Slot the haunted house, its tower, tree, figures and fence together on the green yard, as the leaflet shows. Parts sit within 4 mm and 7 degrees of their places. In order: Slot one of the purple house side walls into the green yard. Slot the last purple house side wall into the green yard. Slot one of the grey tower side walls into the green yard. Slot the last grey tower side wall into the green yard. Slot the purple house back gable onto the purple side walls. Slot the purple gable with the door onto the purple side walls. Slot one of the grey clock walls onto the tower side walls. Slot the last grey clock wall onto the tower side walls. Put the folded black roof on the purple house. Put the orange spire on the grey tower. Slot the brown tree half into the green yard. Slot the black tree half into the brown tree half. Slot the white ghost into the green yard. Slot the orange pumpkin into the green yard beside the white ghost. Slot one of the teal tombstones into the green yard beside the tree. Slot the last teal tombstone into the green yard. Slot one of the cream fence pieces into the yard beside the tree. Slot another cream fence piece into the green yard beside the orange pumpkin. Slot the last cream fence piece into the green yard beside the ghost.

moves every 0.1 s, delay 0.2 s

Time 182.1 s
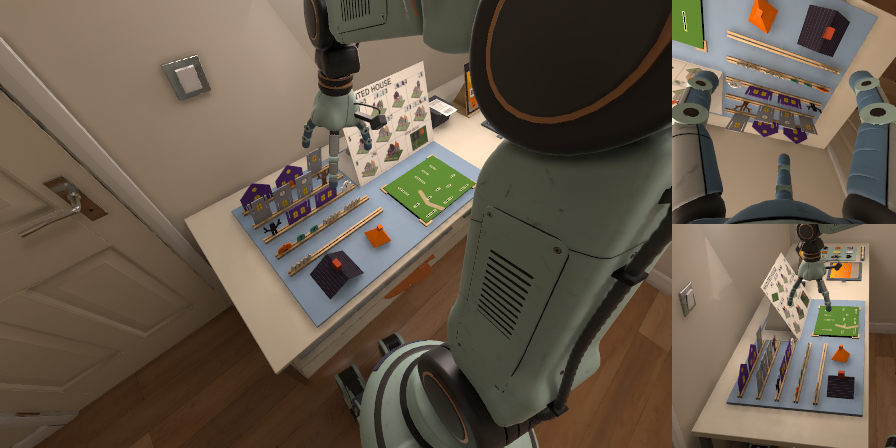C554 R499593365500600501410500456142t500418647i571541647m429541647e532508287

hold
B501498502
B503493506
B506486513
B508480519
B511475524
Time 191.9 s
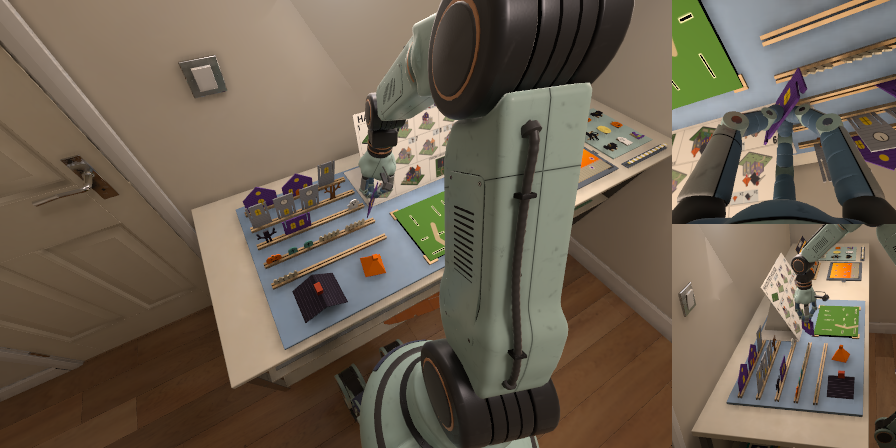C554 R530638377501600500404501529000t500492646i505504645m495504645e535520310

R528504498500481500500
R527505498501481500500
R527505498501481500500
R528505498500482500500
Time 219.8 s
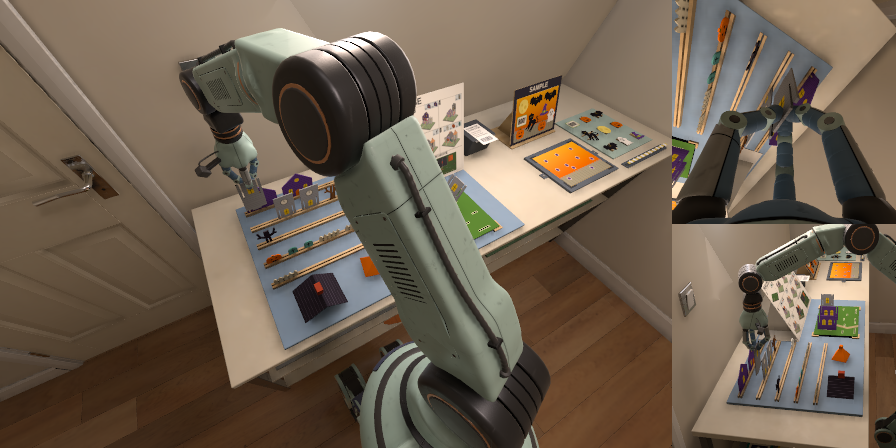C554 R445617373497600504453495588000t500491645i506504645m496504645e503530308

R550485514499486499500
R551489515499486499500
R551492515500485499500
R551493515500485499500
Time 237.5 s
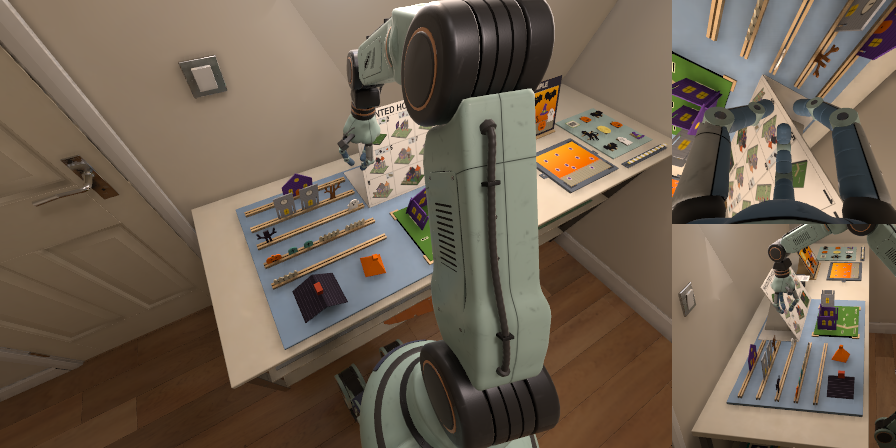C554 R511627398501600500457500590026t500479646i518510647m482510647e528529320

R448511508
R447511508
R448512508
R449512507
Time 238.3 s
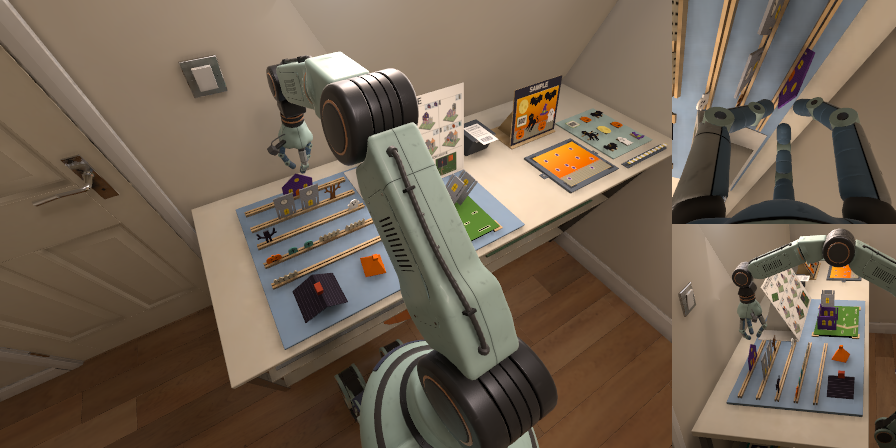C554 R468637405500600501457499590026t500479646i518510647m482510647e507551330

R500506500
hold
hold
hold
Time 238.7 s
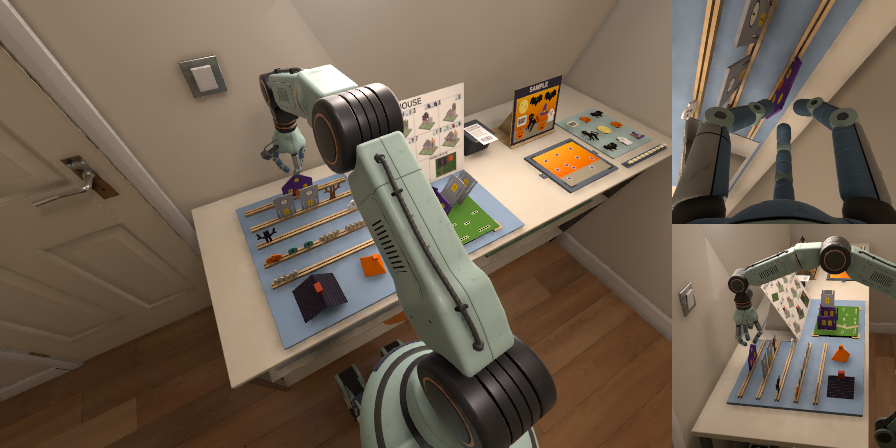C554 R467640405499600501457499590026t500479646i518510647m482510647e506553331

R501510501t500504500i495498500m504498500
R501519501
R501519500t500504501i495497500m505498500
R500514500t500504501i495497500m505497500
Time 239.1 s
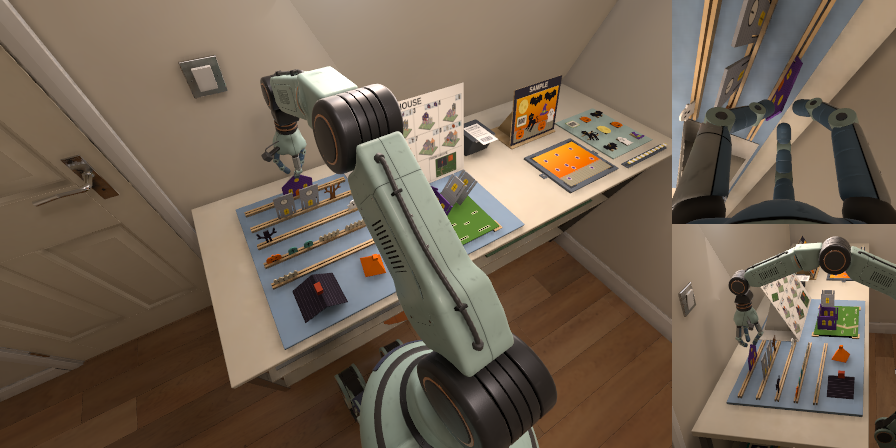C554 R467644406499600501457499590020t500481646i515509647m484509647e506555332

R500507500t500505500i495497500m505497500
R500502500t500506500i495497500m505497500
Rt500506500i495497500m505497500
Rt500505500i495497500m505497500
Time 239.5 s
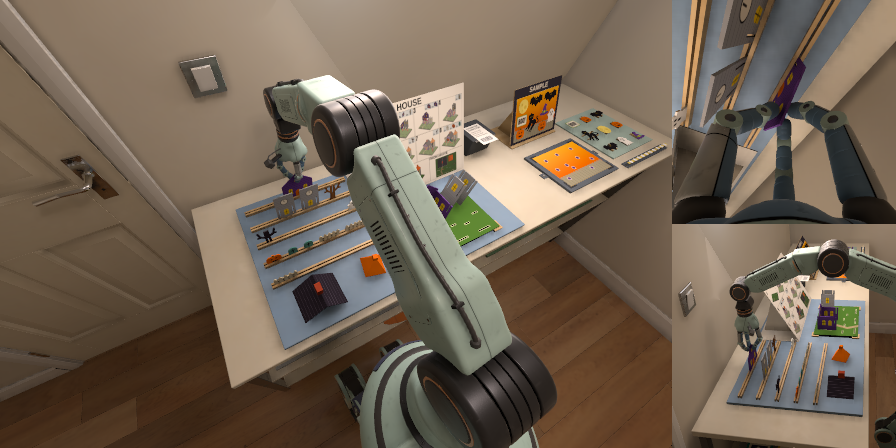C554 R467648406499600501457499590008t500487647i510506647m490506647e506556332

Rt500500499i499499499m505497499
R500499500t500508496i491494494m508495495
R500494500t500519489i479487483m520487484
R500485500t500528481i468481471m529482472
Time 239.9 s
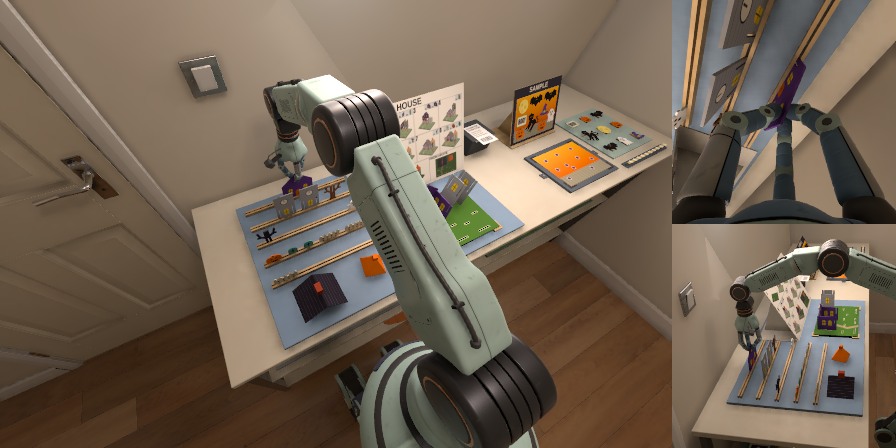C554 R467647406499600501457499590003t500489647i507504647m494504647e506556332

R502471499t500529479i467480468m531481469
R506459498t500528480i468481469
R514454495t500527481
R523455492
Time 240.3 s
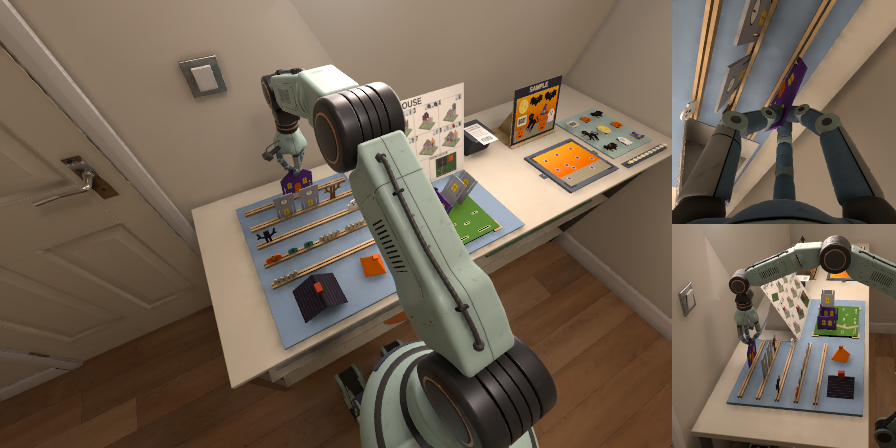C554 R468636405499600501457499590000t500491646i505504646m495504646e508550330

R532460490
R539467489
R544476487
R548482486
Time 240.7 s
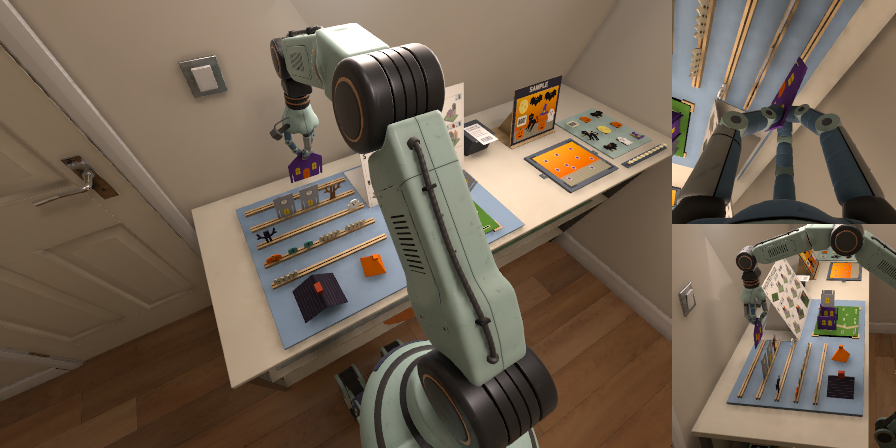C554 R481618401499600501457499590000t500491646i505504646m495504646e516536323

R550487485
R551491485
R551495485
R550498485
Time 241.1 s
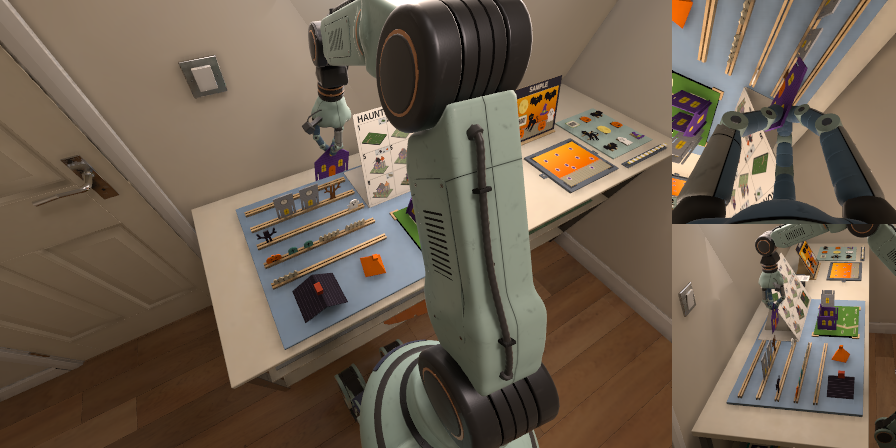C554 R503612395499600501457499590000t500491646i505504646m495504646e526524314

R550501486
R551502485
R551503485
R550504486500500499500
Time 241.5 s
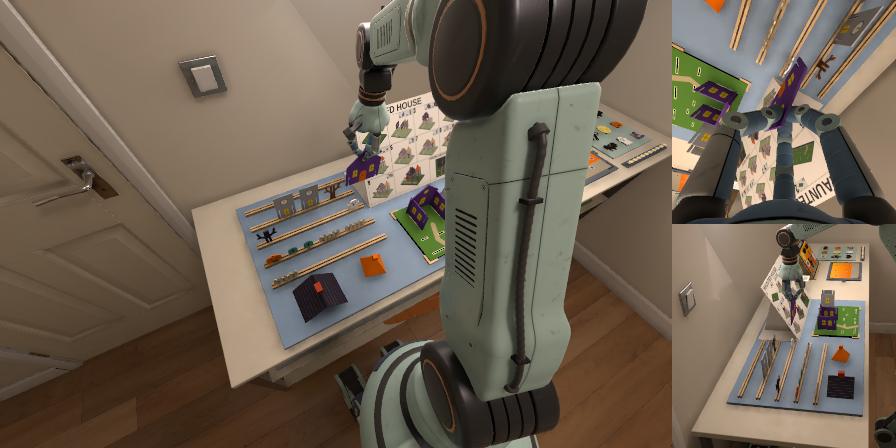C554 R525612388499600501457499590000t500491646i505504646m495504646e535517306

R550505486
R550505485
R551505485
R551507485
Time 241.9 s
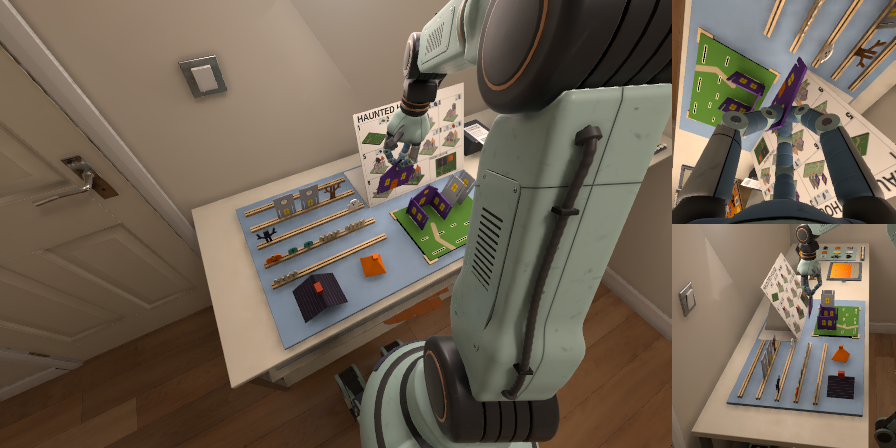C554 R547614381500600501457499590000t500491646i505504646m495504646e541514302

R549509486
R547511487
R540515489
R530518492
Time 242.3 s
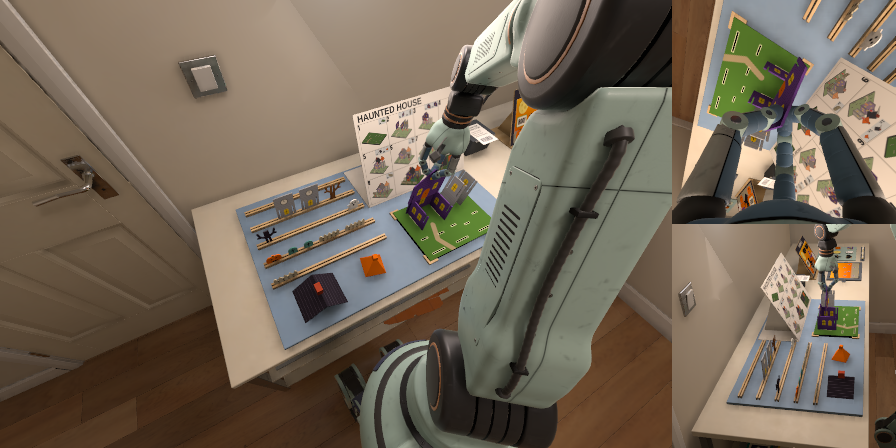C554 R569618374500600501457499590000t500491646i505504646m495504646e548513300

R516517495
R505512499
R499507500
hold
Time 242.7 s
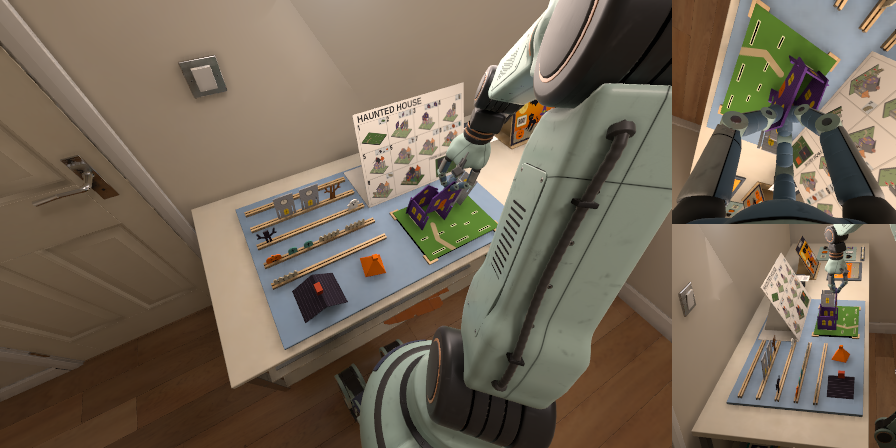C554 R577625372500600501457499590000t500491646i505504646m495504646e551515303

hold
hold
R502504503
R504508506499500500500
R504513505
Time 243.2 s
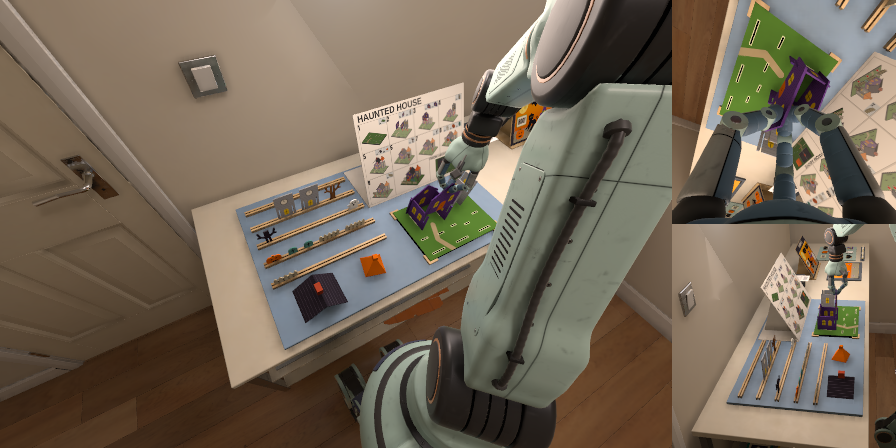C554 R577626372500600501457499590000t500491646i505504646m495504646e551515304

R502517502
R500520500
R499523500
R500520500
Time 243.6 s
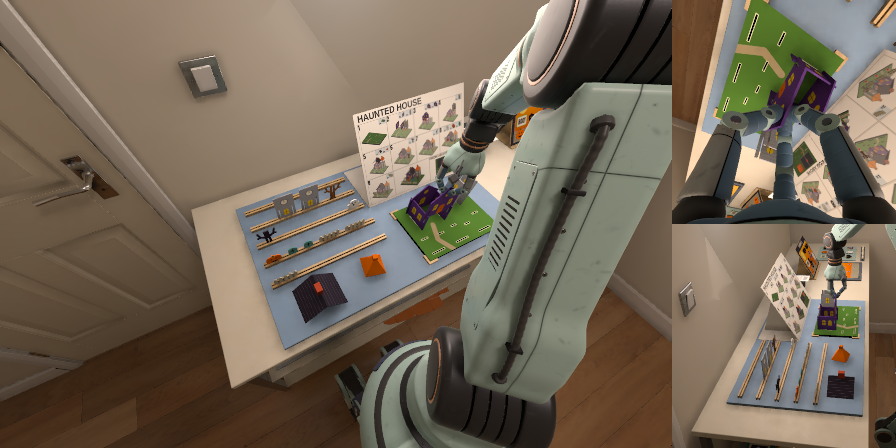C554 R578633374500600500457500590000t500491646i505504646m495504646e553518309

R500516500
R500515500
R500516500
R500513500
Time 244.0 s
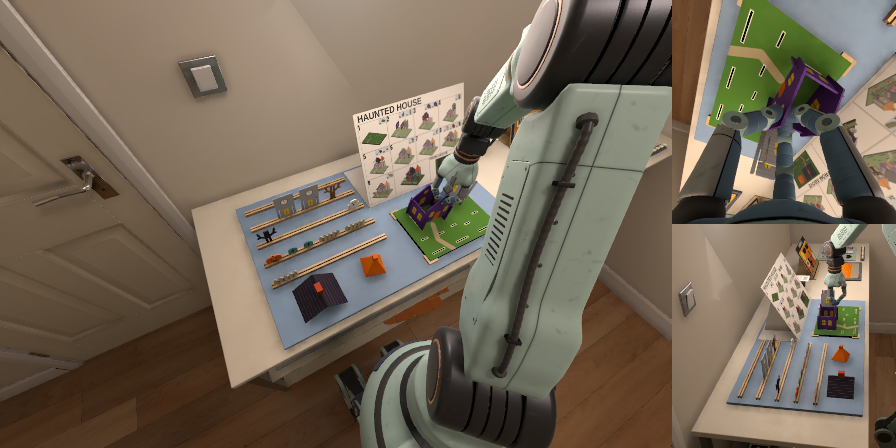C554 R578641374500600500457500590000t500491646i505504646m495504646e554521313

R500509500
hold
R500501500
hold
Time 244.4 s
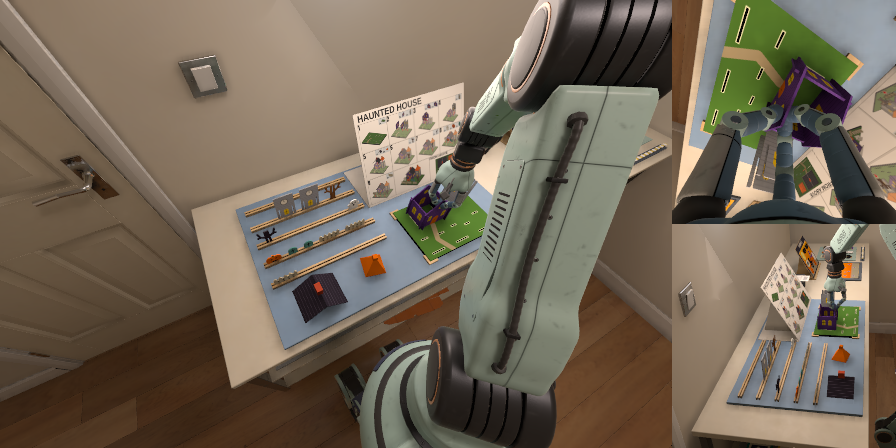C554 R578645374500600500457500590000t500491646i505504646m495504646e555523315

hold
Rt500515492i482489487m517489487
R500499500t500499500i499500500m501500500
R500499501t500498500i502501500m498501500
Rt500497500i503502500m497502500
Rt500491499i509505499m491505499
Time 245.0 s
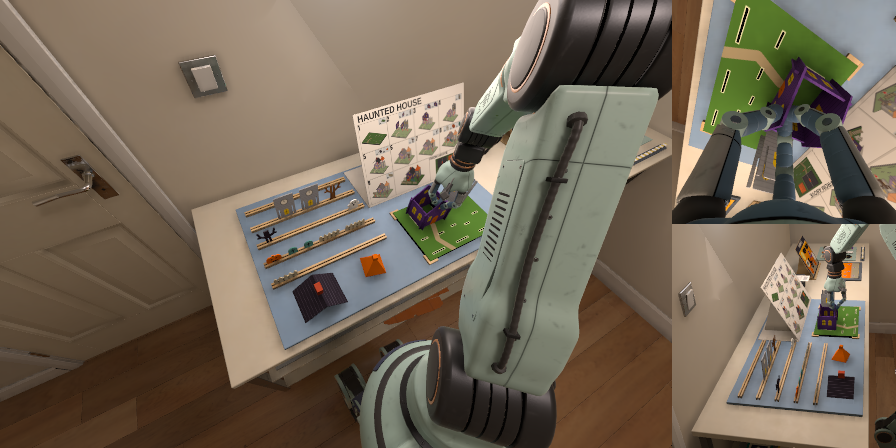C554 R578645374500600500457500590002t500489647i506505647m494505646e555523315

R499498501t500488499i510505500m490505500
R499489501t500493500
R499477500i505502501m495502501
R494465501t500501501
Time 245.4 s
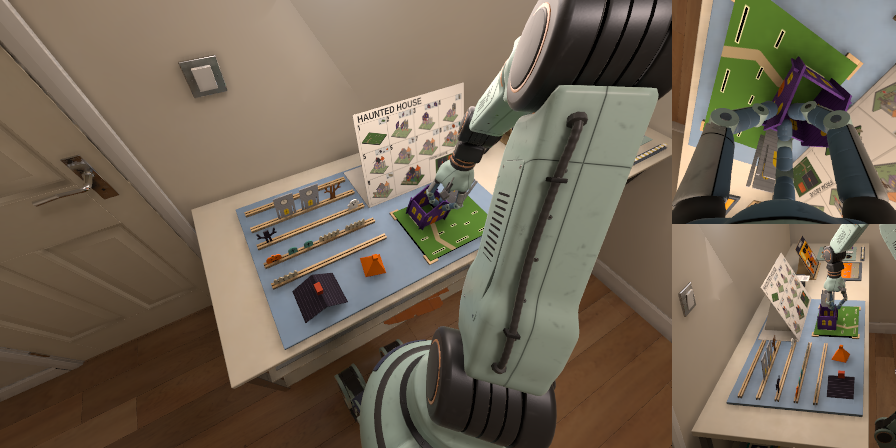C554 R578644374500600500457500590022t500479646i515509646m485509646e554522314

R485459502
R471463505
R459472507
R453484508
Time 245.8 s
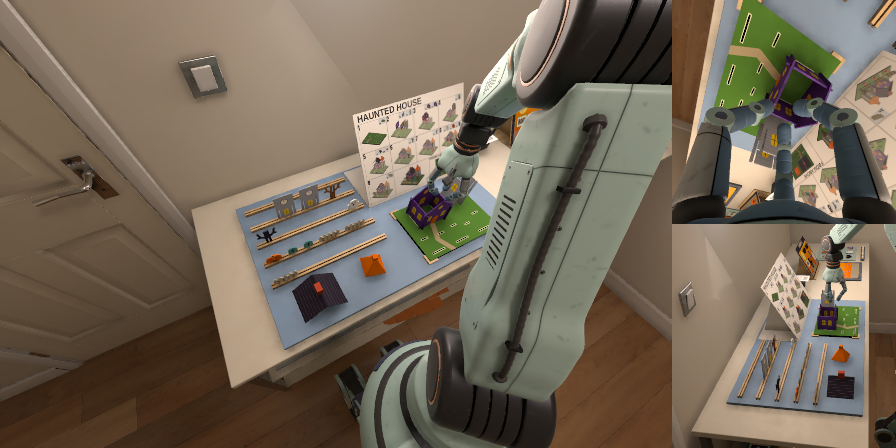C554 R573629375500600500457500590026t500479647i517510647m482510646e549516306

R450492508
R449498508
R448502508
R448505508
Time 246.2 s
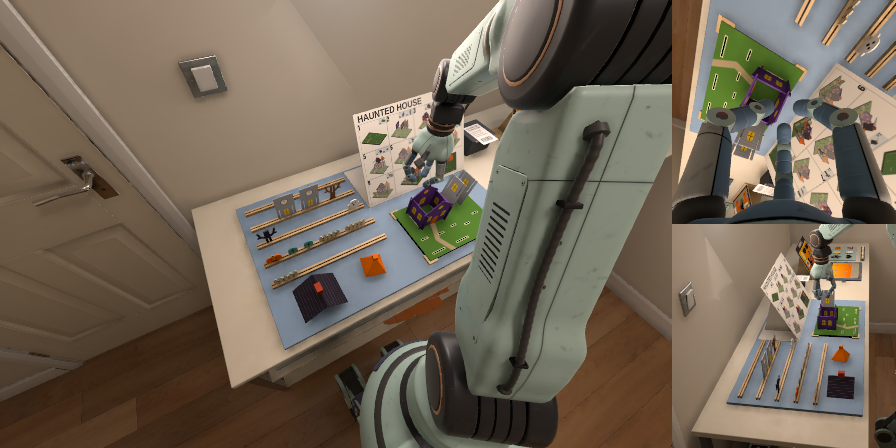C554 R552622379501600500457500590026t500479647i518510647m482510646e542515304

R449507509
R449508509
R450509508
R450509508
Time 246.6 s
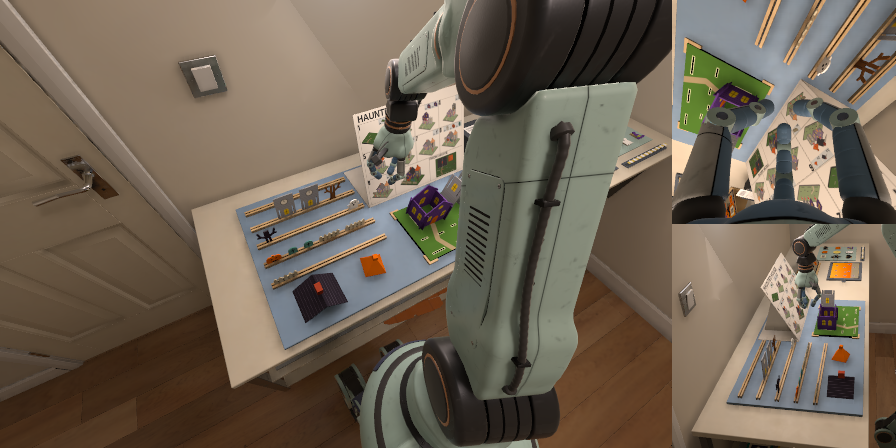C554 R529625383501600500457500590026t500479647i518510647m482510646e534518308

R449510508501500501500
R449511509
R450511509
R449511509
